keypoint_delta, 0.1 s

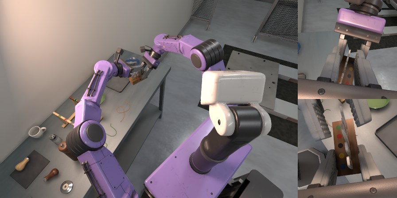R -57 665 647, -57 73 -37, -55 0 83, 39. L -79 593 638, 64 45 62, 68 4 -73, 28. Base. Camera 870, -2 82 58, 100 2 0

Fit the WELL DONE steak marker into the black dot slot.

R497500505502500501508500481 L494495512509510474516513480 B500500500
